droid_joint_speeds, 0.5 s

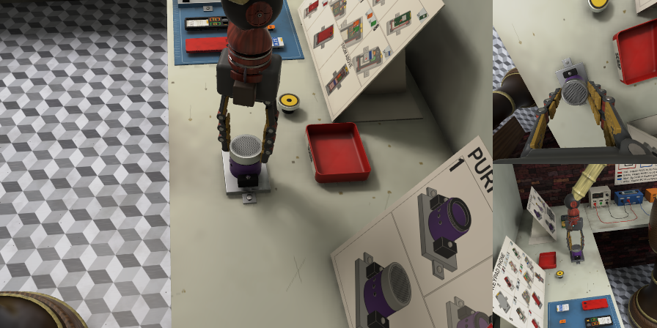R joints -17 36 42 63 0 39 113, 658 194 78, 0 0 -100, 99 -11 0, 57. Torso joints 382. Camera 685 -404 703, -3 66 -75, 100 7 2

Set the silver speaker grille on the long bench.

[-0.01, 0.01, -0.02, 0.01, -0.02, 0.01, -1.95, 0.64, 0.000]
